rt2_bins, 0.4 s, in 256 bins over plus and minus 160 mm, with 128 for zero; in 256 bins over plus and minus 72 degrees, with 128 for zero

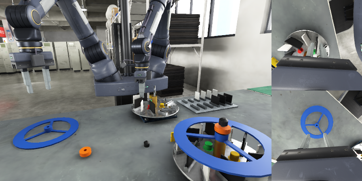R 401 -416 172, 0 0 -100, -61 79 0, 46. L 323 -13 76, 0 0 -100, -88 48 0, 19. Base. Camera 975 -228 296, -92 26 -28, 28 96 -3

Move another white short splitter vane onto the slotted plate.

0 128 128 128 128 128 128 147 128 128 132 128 128 128 211 128 128 128
